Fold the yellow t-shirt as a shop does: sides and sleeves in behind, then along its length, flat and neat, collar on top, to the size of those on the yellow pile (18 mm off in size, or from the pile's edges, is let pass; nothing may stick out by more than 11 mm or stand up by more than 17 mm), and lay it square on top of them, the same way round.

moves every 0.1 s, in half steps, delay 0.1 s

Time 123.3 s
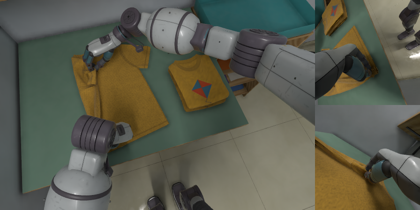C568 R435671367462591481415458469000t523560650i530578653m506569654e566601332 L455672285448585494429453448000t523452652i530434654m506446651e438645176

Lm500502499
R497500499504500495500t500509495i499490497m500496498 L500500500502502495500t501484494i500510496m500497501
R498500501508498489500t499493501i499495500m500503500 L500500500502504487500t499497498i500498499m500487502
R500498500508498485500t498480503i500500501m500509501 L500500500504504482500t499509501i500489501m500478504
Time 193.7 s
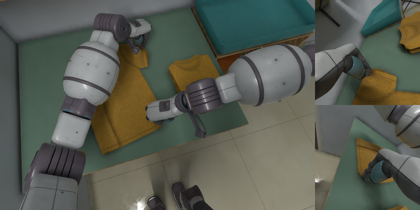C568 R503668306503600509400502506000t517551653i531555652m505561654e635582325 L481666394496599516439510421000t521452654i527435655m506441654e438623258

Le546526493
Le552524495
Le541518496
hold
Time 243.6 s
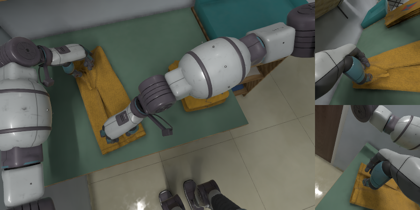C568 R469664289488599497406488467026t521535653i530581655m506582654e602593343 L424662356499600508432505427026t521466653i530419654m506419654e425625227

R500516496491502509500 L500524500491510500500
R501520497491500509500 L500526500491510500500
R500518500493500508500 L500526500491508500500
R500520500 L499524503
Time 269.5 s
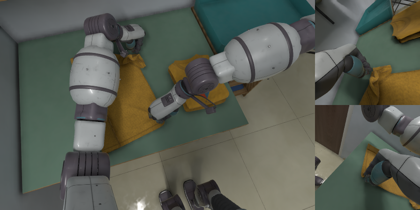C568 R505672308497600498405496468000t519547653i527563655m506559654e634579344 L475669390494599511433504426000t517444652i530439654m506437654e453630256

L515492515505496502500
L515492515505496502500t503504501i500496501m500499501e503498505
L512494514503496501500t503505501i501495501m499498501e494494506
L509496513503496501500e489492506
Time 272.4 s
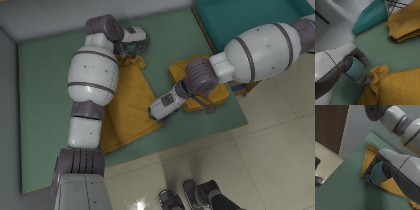C568 R505672308497600498405496468000t519547653i527563655m506559654e634579344 L476673388496600508428503430036t521470654i530414655m506413655e449628257

Lt501500500
L500510500
hold
Lt502501500
L500508500t501497500i500504500m500503500
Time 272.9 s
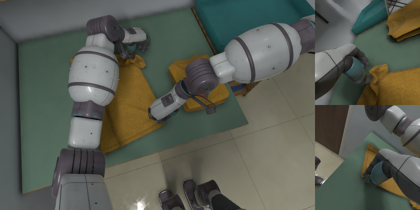C568 R505672308497600498405496468000t519547653i527563655m506559654e634579344 L476674388496600508428502430036t520470653i530414655m506413655e449628257

L499504498503500496500t501495500i500506500m500505500
L497502499504500495500i500506500m500505500
L497500499504500495500t501495500i500506500m500505500
L499500498t501495500i500506500m500505500
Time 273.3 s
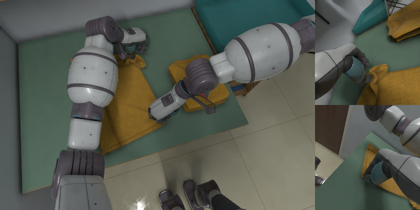C568 R505672308497600498405496468000t519547653i527563655m506559654e634579344 L476673388497600509428505430027t520467653i530420655m506419655e448628256

L498500496t501495500i500506500m500505500
Lt501495500i500507500m500505500
L498502496t501495500i500507500m500505500
L498502496t500495500i500507500m500505500
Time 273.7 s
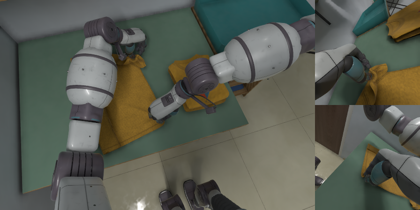C568 R505672308497600498405496468000t519547653i527563655m506559654e634579344 L476673387498599510428505430016t521462653i530427655m506425655e448629255

L497502495t500494500i500507500m500505500
Lt500494500i500507500m500505500
L498502496t500494500i500507499m500506500
L498500496t501494500m500506500
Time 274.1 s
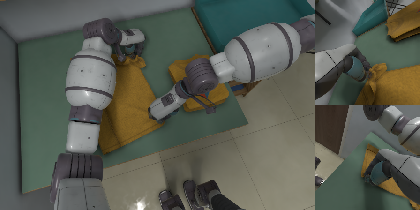C568 R505672308497600498405496468000t519547653i527563655m506559654e634579344 L475673386498599510428505430001t521456654i530436655m506432655e448629254

L497502495t501493500m500506500
L497502495t501492499m500506499
Lt501491499
L500500496t502490497i499508497
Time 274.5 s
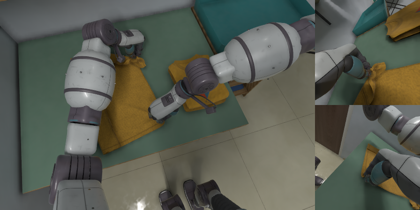C568 R505672308497600498405496468000t519547653i527563655m506559654e634579344 L474673385498599510428506430000t520452654i531435656m506439654e447629253

Lt503481493i498515494m500504497
Lt504472488i498521491m500508495
Lt505471488i499521491
hold
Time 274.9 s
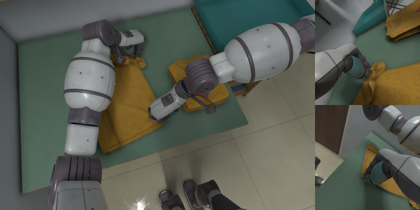C568 R505672308497600498405496468000t519547653i527563655m506559654e634579344 L474673385498599510428505430000t518449653i529436655m505440653e447629253

hold
L500500500502500499500m502507497
hold
L498502501
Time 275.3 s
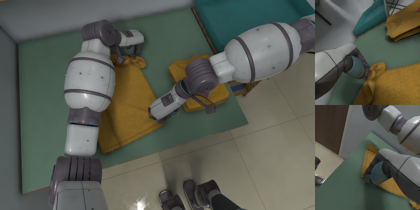C568 R505672308497600498405496468000t519547653i527563655m506559654e634579344 L474673385498599511428506430000t517449653i526436655m506439654e447629252

hold
L501498502
L505494504501498502500
L506488508502496504500
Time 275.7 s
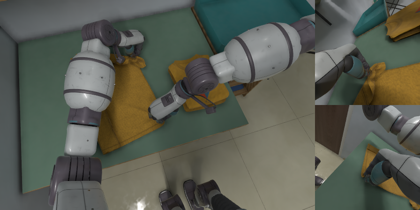C568 R505672308497600498405496468000t519547653i527563655m506559654e634579344 L474673385498599511429506430000t517449653i526437655m506439654e447629253

L510486510503496505500
L512486514503494505500
L513490516502492504500
L513492516504492503500
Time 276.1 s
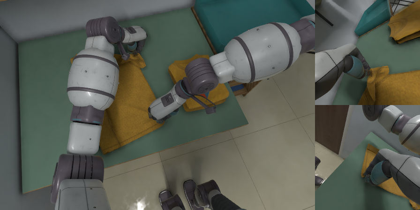C568 R505672308497600498405496468000t519547653i527563655m506559654e634579344 L477669388494599512432505427000t517449653i526437655m506439654e449629254

L514494518505494502500
L515496515505494502500
L514496513503494501500
L509498509503496501500
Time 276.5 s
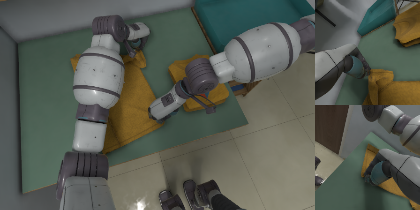C568 R505672308497600498405496468000t519547653i527563655m506559654e634579344 L479668391492599515435507424000t517449653i526437655m506439654e451630255

hold
hold
hold
hold
hold
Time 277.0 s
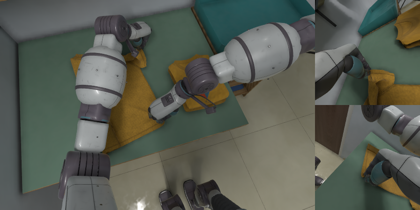C568 R505672308497600498405496468000t519547653i527563655m506559654e634579344 L480668392492598516436507424000t517449653i526437655m506439654e452630256

L503498505499496498500
L506494511499492498500
L508490514502490499500
L509488513502488499500
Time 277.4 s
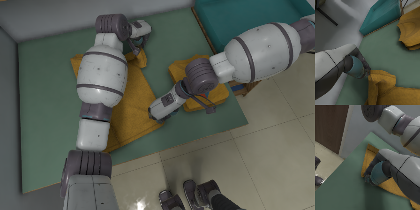C568 R505672308497600498405496468000t519547653i527563655m506559654e634579344 L481667394492599515439508421000t517449653i526437655m506439654e453630256

L510490515501486497500e508500507
L511492517501486497500e502496508
L508496516502486499500e499496507
L510498515502484499500e500496504
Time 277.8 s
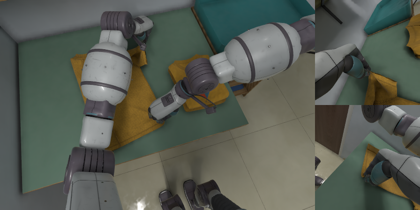C568 R505672308497600498405496468000t519547653i527563655m506559654e634579344 L483665398492598516449509415000t517449653i526437655m506439654e455630259

L511500512501486497500e500496504
L508498511501488497500e500496504
L506500508502490499500e495496503
L506500508502492499500e492496502
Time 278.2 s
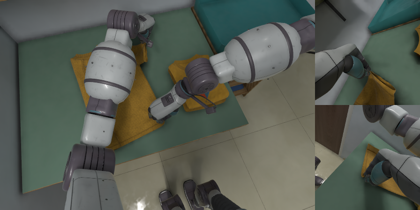C568 R505672308497600498405496468000t519547653i527563655m506559654e634579344 L485665400492599515457511410000t517449653i526437655m506439654e454629260

L502500504502494499500e496498502
hold
hold
hold
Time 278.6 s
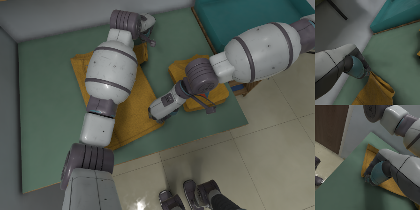C568 R505672308497600498405496468000t519547653i527563655m506559654e634579344 L485665401492598516460511409000t517449653i526437655m506439654e454629260

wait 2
L494494497
L487490493500498500500
L484488491502496499500
R500498500 L482488487502496499500
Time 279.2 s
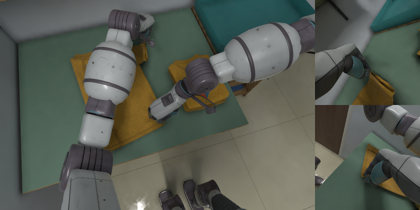C568 R505672308497600498405496468000t519547653i527563655m506559654e634579344 L484664400492598516460511409000t517449653i526437655m506439654e453629259

L479486486503496501500
R500498500 L477488487503496501500
R499498498 L475490486503496501500
L472490486500496500500
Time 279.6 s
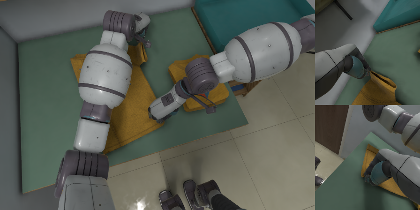C568 R505671308497600498405496468000t519547653i527563655m506559654e634579344 L479661397491598518463514408000t517449653i526437655m506439654e450630254

R497496499 L471490484500494500500
L468494483502492499500
R500496500 L467496481502492499500
R500496500 L465496480502492499500
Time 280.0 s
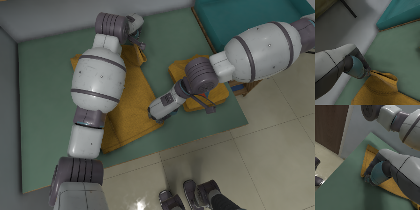C568 R505671308497600498405496468000t519547653i527563655m506559654e634578344 L472659393491598518468515406000t517449653i526437655m506439654e446630250

R497494499 L462496480502490499500
R496492497 L459498479501490497500
R494490497 L457496480501490497500
R494490497 L456498478499490498500
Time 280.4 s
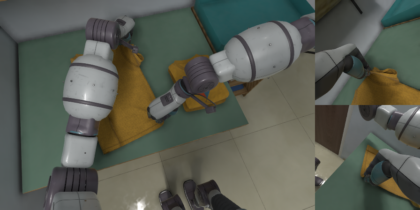C568 R504669307497600498405496468000t519547653i527563655m506559654e633578345 L464658389491598519475516405000t517449653i526437655m506439654e443631244

R493490495 L456498478500490500500
R491490496 L456498478502490499500
R490492494 L456502478501490497500
R489492492 L457500480501488497500
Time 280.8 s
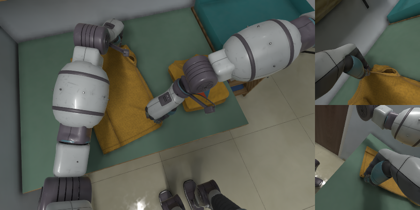C568 R502667307497600498405496468000t519547653i527563655m506559654e632578345 L455658384491598519481517403000t517449653i526437655m506439654e441632239

R486496491 L457500480499488498500
R485498492 L457504480499490498500
R484498491 L457506480499490498500
R481498490 L460506480499488498500
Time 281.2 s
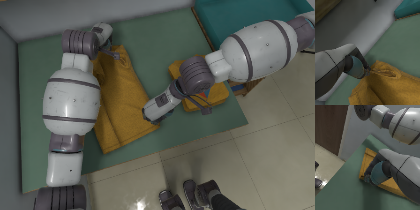C568 R500666305497600498405496468000t519547653i527563655m506559654e629579345 L446658380491598518490517402000t517449653i526437655m506439654e438632234

R478500489 L460506480499488498500
R477500487 L460508480499490498500
R477500487 L460508480499490498500
R476498490 L463508481499490498500
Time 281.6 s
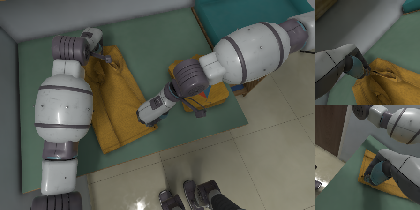C568 R495666302497600498405497468000t519547653i527563655m506559654e624582345 L436660375491598516499516401000t517449653i526437655m506439654e436633229

R476498488 L466510484499490498500
R477500487 L466510484499490498500
R480502488e476508502 L467510486499492498500
R480504488e476508502 L469510485499492498500
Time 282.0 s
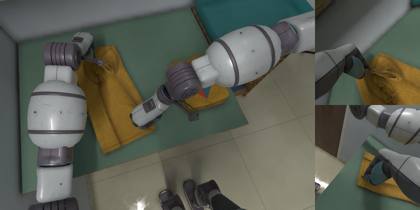C568 R490666300497600498405497468000t519547653i527563655m506559654e620584346 L429662372492598515506516401000t517449653i526437655m506439654e435633226

R478506489e477510499 L470512486499492498500
R478508489 L472512486499494498500
R479508491 L475512486499494498500
R481510490 L477516487499494498500
